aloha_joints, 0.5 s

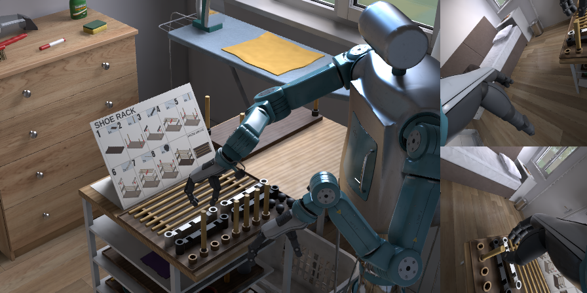R joints 72 0 -72 71 27 -92 77, 574 10 201, 0 -1 -100, 96 -28 0, 31, tips 15 24 125, 23 70 125, 6 70 126. L joints 22 28 3 128 28 -106 15, 443 311 234, 0 0 -100, -100 0 0, 96, tips 15 12 123, 21 -106 124, 4 -106 125. Torso joints 389. Base. Camera 811 1602 1362, -15 -84 -52, -98 17 0
[0.390, 0.485, 0.055, 2.227, 0.496, -1.852, 0.258, 1.00, 0.015, 0.012, 0.123, 0.021, -0.106, 0.124, 0.004, -0.106, 0.125, 1.263, 0.003, -1.249, 1.234, 0.465, -1.605, 1.348, 0.32, 0.015, 0.024, 0.125, 0.023, 0.070, 0.125, 0.006, 0.070, 0.126, 0.389, 0.000, 0.000, 0.000]

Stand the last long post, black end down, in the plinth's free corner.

[0.390, 0.485, 0.056, 2.227, 0.497, -1.851, 0.258, 1.00, 0.015, 0.012, 0.123, 0.021, -0.106, 0.124, 0.004, -0.106, 0.125, 1.254, 0.002, -1.252, 1.226, 0.458, -1.589, 1.352, 0.33, 0.015, 0.024, 0.125, 0.023, 0.070, 0.125, 0.006, 0.070, 0.126, 0.389, 0.000, 0.000, 0.000]
